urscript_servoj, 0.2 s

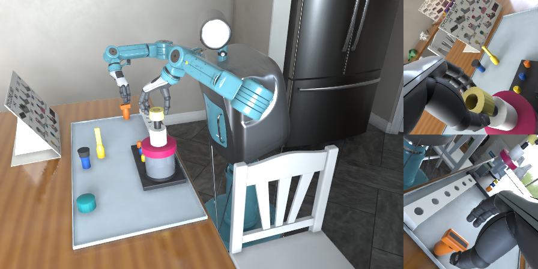R joints 97 76 -79 89 124 -88 -83, 469 -389 115, 0 0 -100, -10 99 0, 60, tips 15 9 124, 21 84 126, 4 84 126. L joints 144 55 -96 127 100 -69 41, 451 149 281, 0 0 -100, -83 56 0, 45, tips 15 -15 125, 21 -75 126, 4 -75 126. Torso joints 168. Base. Camera 728 1234 804, -33 -81 -49, -92 38 0
servoj([1.6974, 1.3185, -1.3751, 1.5479, 2.1728, -1.5430, -1.4404]) # right
rq_move(96) # right
set_thumb([0.015, 0.009, 0.124]) # right
set_index([0.021, 0.084, 0.126]) # right
set_middle([0.004, 0.084, 0.126]) # right
servoj([2.5113, 0.9656, -1.6698, 2.2098, 1.7391, -1.2102, 0.7231]) # left
rq_move(136) # left
set_thumb([0.015, -0.015, 0.125]) # left
set_index([0.021, -0.075, 0.126]) # left
set_middle([0.004, -0.075, 0.126]) # left
set_torso([0.168])
set_base([0.000, 0.000, 0.0000])

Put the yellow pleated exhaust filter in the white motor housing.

servoj([1.6980, 1.3180, -1.3753, 1.5490, 2.1723, -1.5423, -1.4390]) # right
rq_move(94) # right
set_thumb([0.015, 0.008, 0.124]) # right
set_middle([0.004, 0.085, 0.126]) # right
servoj([2.5025, 0.9692, -1.6740, 2.2200, 1.7259, -1.2032, 0.7295]) # left
rq_move(146) # left
set_thumb([0.016, -0.018, 0.125]) # left
set_index([0.021, -0.072, 0.125]) # left
set_middle([0.004, -0.074, 0.125]) # left
set_base([0.000, 0.000, -0.0001])
